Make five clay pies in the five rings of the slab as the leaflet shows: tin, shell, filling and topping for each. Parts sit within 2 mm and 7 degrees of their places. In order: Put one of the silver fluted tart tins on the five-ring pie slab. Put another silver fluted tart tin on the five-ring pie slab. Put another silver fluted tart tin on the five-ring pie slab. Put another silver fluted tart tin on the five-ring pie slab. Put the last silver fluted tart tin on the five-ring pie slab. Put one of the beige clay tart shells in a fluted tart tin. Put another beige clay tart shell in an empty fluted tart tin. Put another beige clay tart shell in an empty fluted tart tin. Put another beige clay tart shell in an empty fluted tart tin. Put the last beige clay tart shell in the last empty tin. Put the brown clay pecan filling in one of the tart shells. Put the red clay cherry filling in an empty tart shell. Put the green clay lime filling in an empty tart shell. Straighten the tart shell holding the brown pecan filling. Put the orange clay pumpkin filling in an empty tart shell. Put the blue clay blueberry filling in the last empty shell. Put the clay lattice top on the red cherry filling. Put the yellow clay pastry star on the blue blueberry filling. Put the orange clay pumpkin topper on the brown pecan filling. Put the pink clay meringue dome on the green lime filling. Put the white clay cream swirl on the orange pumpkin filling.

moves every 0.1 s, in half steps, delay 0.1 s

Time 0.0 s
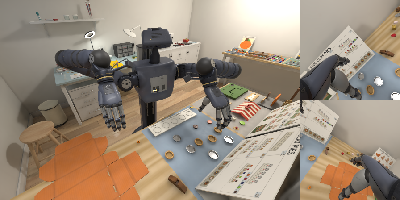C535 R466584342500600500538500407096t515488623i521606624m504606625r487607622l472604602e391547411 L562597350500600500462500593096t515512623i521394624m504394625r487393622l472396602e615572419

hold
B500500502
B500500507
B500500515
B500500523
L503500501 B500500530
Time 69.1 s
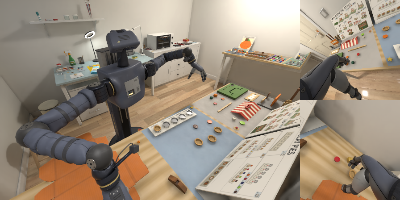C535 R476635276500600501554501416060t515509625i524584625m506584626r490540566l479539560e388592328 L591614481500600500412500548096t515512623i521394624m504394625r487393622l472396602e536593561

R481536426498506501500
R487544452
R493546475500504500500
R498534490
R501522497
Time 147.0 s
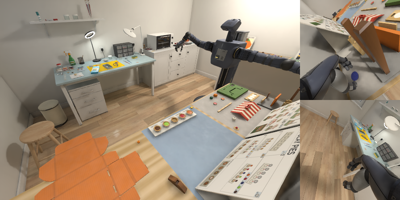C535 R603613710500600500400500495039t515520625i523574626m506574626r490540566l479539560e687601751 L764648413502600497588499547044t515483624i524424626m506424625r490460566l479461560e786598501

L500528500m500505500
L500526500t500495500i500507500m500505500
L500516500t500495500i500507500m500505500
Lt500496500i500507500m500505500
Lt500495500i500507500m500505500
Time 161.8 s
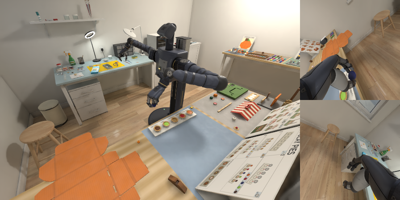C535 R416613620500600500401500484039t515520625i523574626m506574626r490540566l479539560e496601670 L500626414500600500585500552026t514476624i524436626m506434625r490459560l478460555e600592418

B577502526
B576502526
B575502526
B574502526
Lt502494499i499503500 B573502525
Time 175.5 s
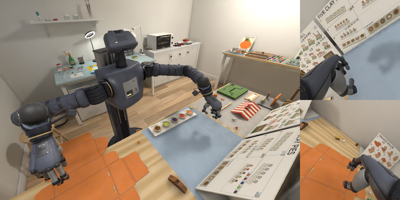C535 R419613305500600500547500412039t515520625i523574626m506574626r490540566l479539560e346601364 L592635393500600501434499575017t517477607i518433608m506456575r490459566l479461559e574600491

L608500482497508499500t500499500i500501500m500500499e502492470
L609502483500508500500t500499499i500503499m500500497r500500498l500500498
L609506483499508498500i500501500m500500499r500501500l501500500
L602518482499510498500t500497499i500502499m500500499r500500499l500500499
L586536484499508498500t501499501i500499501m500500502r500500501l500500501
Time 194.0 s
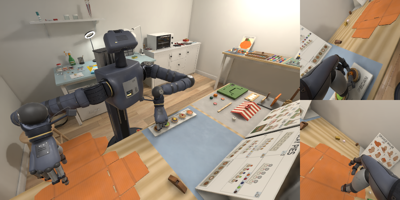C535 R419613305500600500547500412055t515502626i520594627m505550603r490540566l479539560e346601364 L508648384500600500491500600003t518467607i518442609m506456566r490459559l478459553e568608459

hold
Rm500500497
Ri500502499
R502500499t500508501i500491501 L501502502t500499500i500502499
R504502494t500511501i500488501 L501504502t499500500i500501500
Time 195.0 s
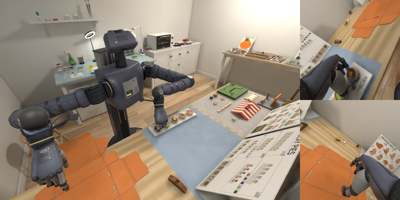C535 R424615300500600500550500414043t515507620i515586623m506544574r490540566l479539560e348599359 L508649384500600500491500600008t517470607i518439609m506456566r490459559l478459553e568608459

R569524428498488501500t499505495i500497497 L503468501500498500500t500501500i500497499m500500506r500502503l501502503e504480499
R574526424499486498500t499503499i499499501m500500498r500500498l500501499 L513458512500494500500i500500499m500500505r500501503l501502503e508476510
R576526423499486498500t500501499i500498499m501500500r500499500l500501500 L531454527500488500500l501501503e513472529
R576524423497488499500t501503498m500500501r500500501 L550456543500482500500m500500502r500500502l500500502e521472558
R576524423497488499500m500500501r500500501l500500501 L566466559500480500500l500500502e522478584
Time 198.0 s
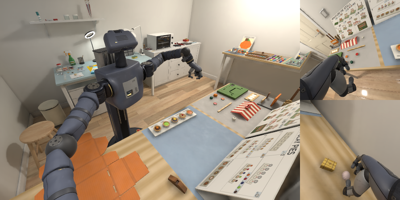C535 R480651239500600500580500440024t516520607i516574608m506544574r490540566l479540560e417598318 L587613480500600499412500547012t517473607i517434608m506457574r490460566l478461560e530590560

hold
hold
R499516498t501504500i501495500
R499530498
R500528500i500495500
R500516500t500503500i500495500
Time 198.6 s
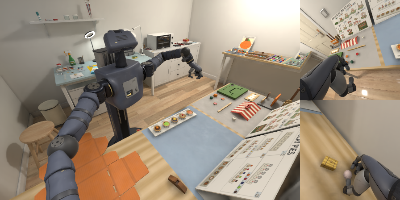C535 R480655239500600500580500440019t517523607i517569608m506544574r490540566l479540560e418600318 L587613480500600500412500547012t517473607i517434608m506457574r490460566l478461560e530590560

R498506501i501495500
Rt500503500i501495500
R499500498t500499499i500499499
Rt500502499i500497498m500500498r500500498l500500498
Rm500500497r500500497
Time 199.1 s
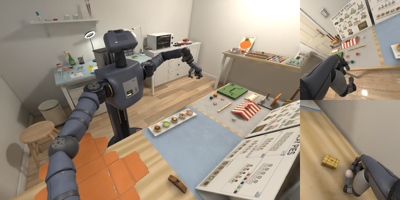C535 R480656239500600500580500440015t517524606i518565608m506544574r490540566l479540560e418601318 L587613480500600500412500547012t517473607i517434608m506457574r490460566l478461560e530590560

Rt500503499i500497499m500500497r500500497l500500497
R500496500m500500497r500500497
R500488500m500500497r500500497l500500498
R501472502i501496499m500500497r500500497l500500498
R499456504m500500497r500501498l500501498e489472498
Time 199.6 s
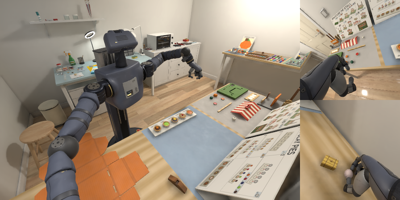C535 R480654239500600500580500440014t517526606i517565608m506544569r490540561l479540556e418600318 L588613480500600500412500547012t517473607i517434608m506457574r490460566l478461560e530590560

R502440518500498500500
R509432535
R517442564501496502500m500500499r500501499l500500499
R522458590501496502500
R526478606500496500500
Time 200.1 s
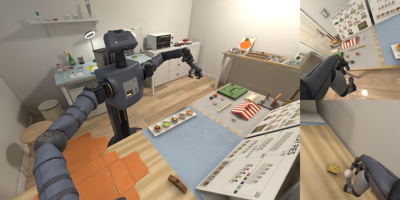C535 R483640249500600500581500442014t517526606i518565608m506544566r490541559l478541554e409593318 L587613480500600500412500547012t517473607i517434608m506457574r490460566l478461560e530590560

R525492610500496500500
R528498611502494499500
R528500611
R528502611502496499500e481490507
R527500609502496499500e491488503
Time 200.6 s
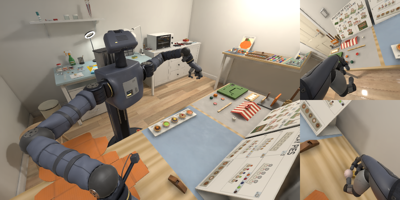C535 R491638278500600499583500445014t517526606i518565608m506544566r490542559l478541553e397592321 L587613480500600500412500547012t517473607i517434608m506457574r490460566l478461560e530590560

R527500609501496502500e500494500
R527500609501496502500
R528500611502494499500
R527502609502494499500
R527500609 L500500500
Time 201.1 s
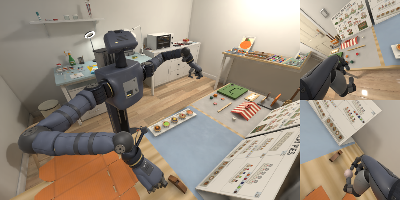C535 R499638307500600500586500448014t517526606i518565608m506544566r490542559l478541553e396590321 L588613480500600500412500547012t517473607i517434608m506457574r490460566l478461560e531590560

R527500609501496502500
R527500609501496502500
R527500609500496500500e559488491
R527500609502496499500
R527500609502494499500
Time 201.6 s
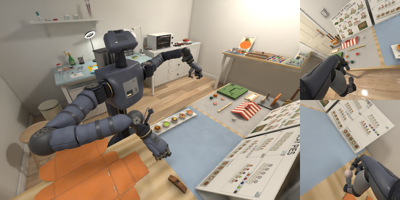C535 R506638336500600499587500451014t517526606i518565608m506544566r490542559l478541553e407590319 L588613480500600500412500547012t517473607i517434608m506457574r490460566l478461560e531590560

R528500611
R527500609501496502500
R527500609501496502500e607492512
R527500609500496500500e609488520
R527500609500496500500e613486529
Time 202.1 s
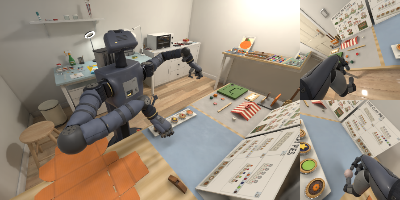C535 R514638365500600500589500454014t517526606i518565608m506544566r490542559l478541553e431588319 L588613480500600500412500547012t517473607i517434608m506457574r490460566l478461560e530590560

R527504607500494500500
R523514598
R520524582500496500500
R513536553
R505542526
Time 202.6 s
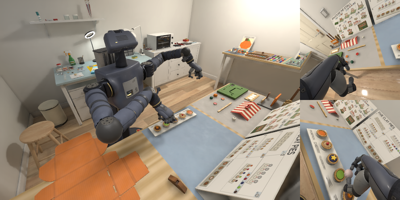C535 R521641390500600500591500458014t517526606i518565608m506544566r490542559l478541553e459588328 L588613480500600500412500547012t517473607i517434608m506457574r490460566l478461560e530590560

R501534508
R500522500
R500510500
Rt501501500i500496498
hold
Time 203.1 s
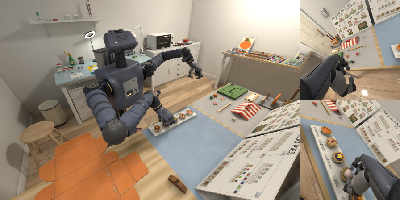C535 R522648392500600500591500458014t517526606i518565608m506544566r490542559l478541553e463593330 L588613480500600500412500547012t517473607i517434608m506457574r490460566l478461560e530590560

R499500498
hold
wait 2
R500502500
R501502497
hold
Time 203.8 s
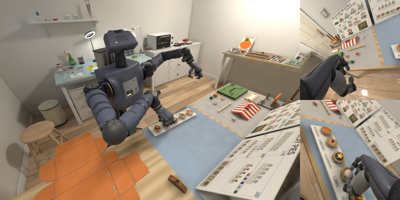C535 R522648392500600500591500458014t518526607i517565608m506544566r490542559l478541553e463593330 L588613480500600500412500547012t517473607i517434608m506457574r490460566l478461560e530590560

hold
hold
R500502500i500498499
Rt499500500i500499500
R500502500t500498500i500502500
Rt500496501i500503500
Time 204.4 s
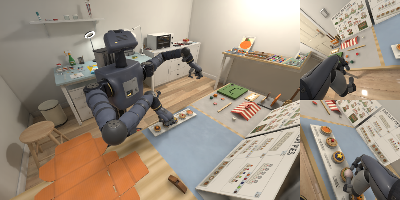C535 R522649392500600500591500458014t518526607i517565608m506544566r490542559l478541553e463593330 L588613480500600500412500547012t517473607i517434608m506457574r490460566l478461560e530590560

R500496500t499495500i499507500m500500501r500500501l500500501
R498490501i499507500m500500504r500500502l501499502e500484500
R498478501t499498499m500500506r500500503l501498503e500480500
R500466500m500500506r500500503l501498503e497478499 Le502502499
R499452498r499500503e495470498
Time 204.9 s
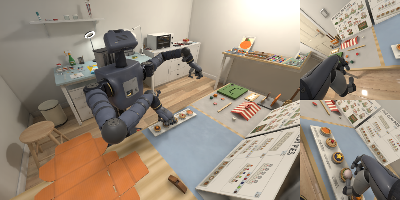C535 R522646392500600500591500458023t517520607i517573608m506544570r490541561l479539556e463591330 L588613480500600500412500547012t517473607i517434608m506457574r490460566l478461560e530590560

R500440500m500500502l500500502
R500442500r500500502
R500454500m500500501
R500474500l500501501
Rr500499501
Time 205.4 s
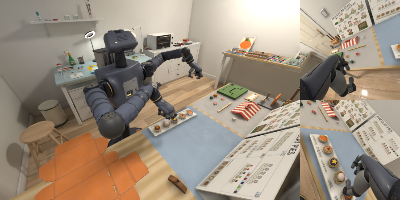C535 R522633392500600500591500458023t517520607i516573608m506543574r490541565l479539559e462583330 L588613480500600500412500547012t517473607i517434608m506457574r490460566l478461560e531590560

Rl500500501
Rr500499501
B500500501
B500500510
B500500525
L501500504 B500500535
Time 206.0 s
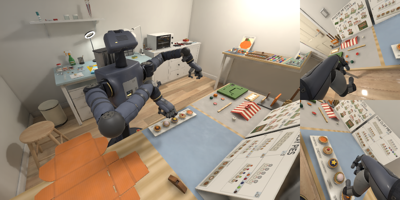C535 R522632392500600500591500459023t517520607i516573608m506544574r490540566l478539560e463583330 L587613481500600500411500546012t517473607i517434608m506457574r490460566l478461560e530590561

B500500531
L499500503 B500500516
L499498496
hold
hold
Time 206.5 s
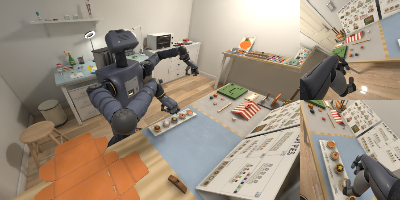C535 R527632399500600500594500466023t517520607i516573608m506544574r490540566l478539560e473583332 L585613493500600499408500539012t517473607i517434608m506457574r490460566l478461560e521590567

hold
hold
hold
L499500498
hold
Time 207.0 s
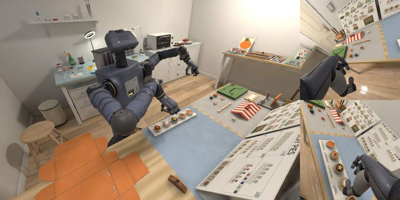C535 R527632399500600500594500466023t517520607i516573608m506544574r490540566l478539560e473583332 L585613493500600500408500539012t517473607i517434608m506457574r490460566l478461560e521590567

hold
R496500495
R493500488500502500500
R487500475500506500500
R480500463500510500500
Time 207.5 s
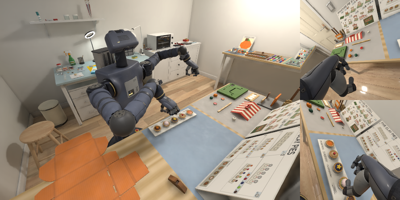C535 R526632397500600500594500465023t517520607i516573608m506544574r490540566l478539560e472583331 L585613493500600500408500539012t517473607i517434608m506457574r490460566l478461560e521590567

R469502445500512500500
R462502431500516500500
R453502417500520500500e414502457
R447502409500522500500e396502455
R443502404500522500500e386506463
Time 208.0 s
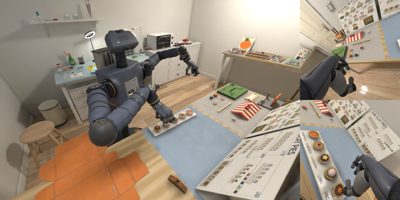C535 R516633380500600500588500452023t517520607i516573608m506544574r490540566l478539560e456584323 L585613493500600500408500539012t517473607i517434608m506457574r490460566l478461560e521591567

R443502404500522500500
R444502405500522500500
R443502408498522501500
R441502409498522501500
R438502408500522500500
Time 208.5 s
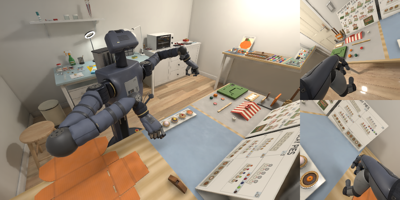C535 R500633355501600500576500435023t517520607i516573608m506544574r490540566l478539560e424588316 L585613493500600500408500539012t517473607i517434608m506457574r490460566l478461560e521590567

R435504409500522500500
R433504411498522501500
R434502413499522503500
R432502414501522502500
R429502417500522500500
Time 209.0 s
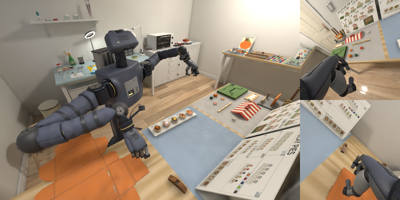C535 R482634332500600500562500421023t517520607i516573608m506544574r490540566l478539560e393591322 L585613493500600500408500539012t517473607i517434608m506457574r490460566l478461560e521590567

R425502419500522500500
R422502422498524501500
R421504423498524501500e431512551 Le501500502
R419504425500522500500e438516552
R418502428500522500500
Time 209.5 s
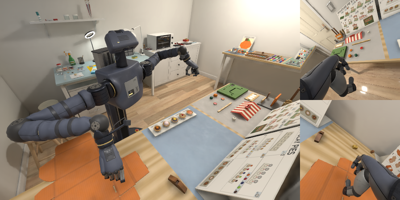C535 R461635311500600500544500410023t517520607i516573608m506544574r490540566l478539560e371593336 L585613493500600500408500539012t517473607i517434608m506457574r490460566l478461560e521590567

R415502431500522500500
R414502434498522501500
R411502437498522501500e463508545
R409502438500522500500e468508541
R408504440500522500500e473508537
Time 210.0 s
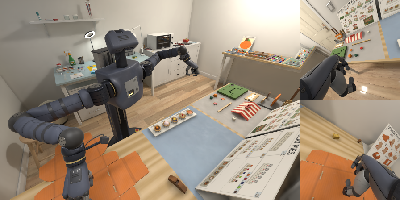C535 R438635293500600500525500403023t517520607i516573608m506544574r490540566l478539560e359596349 L585613493500600500408500539012t517473607i517434608m506457574r490460566l478461560e521590567

R405504443498522501500e477508536
R403502446498522501500
R404502448500522500500
R403504450500522500500
R401502451498522501500e489506521
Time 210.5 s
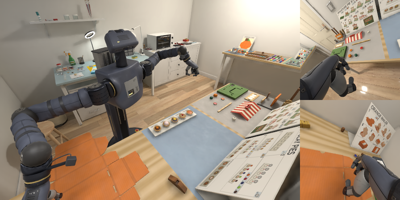C535 R412636279500600501505501400023t517520607i516573608m506544574r490540566l478539560e353597358 L585613493500600500408500539012t517473607i517434608m506457574r490460566l478461560e521590567

R400502454498524501500e490506519
R401502455500524500500e496504508
R401502455500522500500
R401502455499522503500
R398508459499522503500
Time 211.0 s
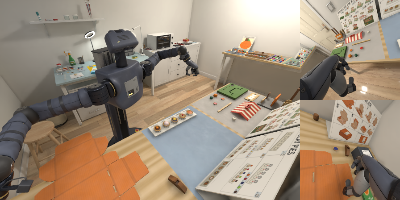C535 R385637267501600500484501401023t517520607i516573608m506544574r490540566l478539560e351598362 L585613493500600500408500539012t517473607i517434608m506457574r490460566l478461560e521590567

R403514461498522501500
R415528465500520500500e505510492
R432540472498518501500
R457546482499514503500
R471548491501512502500
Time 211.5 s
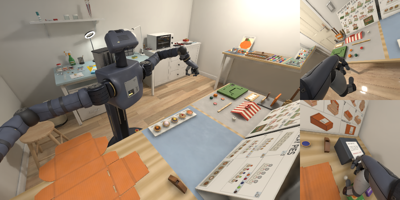C535 R365642258501600499468499405021t517520607i518568606m506544574r490540566l478539560e352598361 L585613493500600499408500539012t517473607i517434608m506457574r490460566l478461560e521590567

R472556493504512501500i498507502
R470556494 L491492486
R468554493i497509503 L489490483
R466548493i497510503
Ri496512502
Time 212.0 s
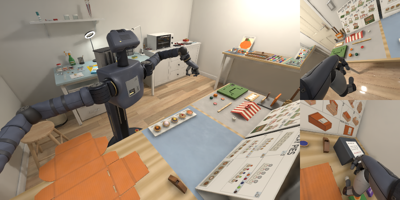C535 R365645258497600493466492406021t517520607i518568607m506543574r490540566l478539560e352599361 L586615495499600499408500539012t517473607i517434608m506457574r490460566l478461560e521590567

R465546492517510494500
Ri496512502
Ri495512501
R464542490i495512501
Ri494512501
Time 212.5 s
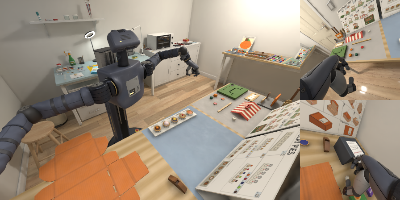C535 R365645259497600492467491406022t517520607i518571608m506544574r490540566l478539560e351599362 L586615495499600499408500539012t517473607i517434608m506457574r490460566l478461560e521590567

R465538492t500505500i497503501 L488488485
R481522507t500503500i499500500m500500499 L489490487
R496502523t500503499i500497499m500500497r500500497l501501498
R504488528514520491500t500502499i500496499l501500497
R510478528508526493500t500502499m500500497r500500497l501500497
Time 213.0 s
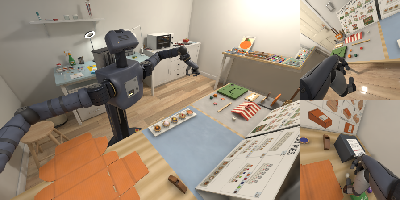C535 R365646262498600497463496407017t517524606i518569607m506544572r490540564l479539559e350598363 L585613492500600500408500539012t517473607i517434608m506457574r490460566l478461560e521590567

R514480520505530496500t500502500i500498500m500500497r500500497l500500498 L503502508
R507492508504530499500t500502500i500498500m500500497r500500497l500500498 L501502504
R495504498504530499500t500500501i499502501m500500504r500501503l500500502 L497498499
R487506494502530499500l500500502e511504479
R487504494502532499500l500499502
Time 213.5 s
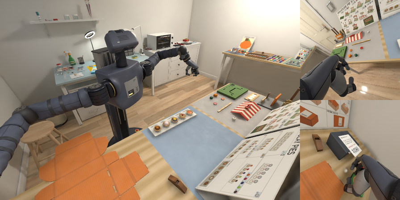C535 R365643265500600500440500420014t517526606i517567608m506543572r490540563l479539557e351596361 L585613493500600500408500539012t517473607i517434608m506457574r490460566l478461560e521590567

R488504491500532500500t500499500r500500502l500500502 L503502501
R489508487500530500500
R486512486500530500500 L501500496
R488512485500530500500
R493512486500530500500
